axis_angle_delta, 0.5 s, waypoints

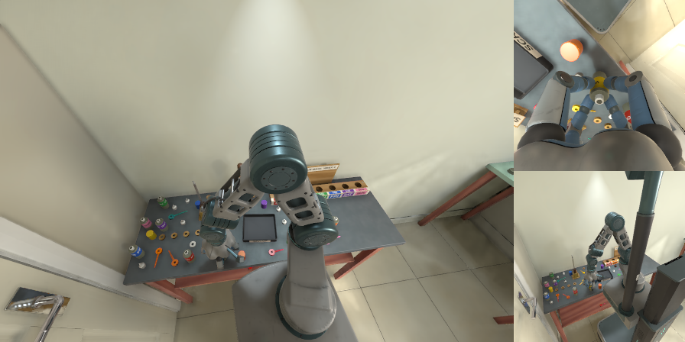R 288 223 61, 7 6 -100, 9 99 6, 28, tips 0 -23 157, 24 0 157, 0 23 157, -23 0 157. Base. Camera 17 145 788, 66 -16 -73, -23 -97 0

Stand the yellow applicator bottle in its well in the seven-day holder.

position: 0.6 -1.3 3.3; rotation: 0.01 -0.01 -1.00 0.7; gripper: 1.3; thumb: 0.0 0.8 -0.3; index: -1.3 0.0 -0.6; middle: 0.0 -1.3 -0.6; ring: 1.3 0.0 -0.6
base: 0.0 0.0 0.0
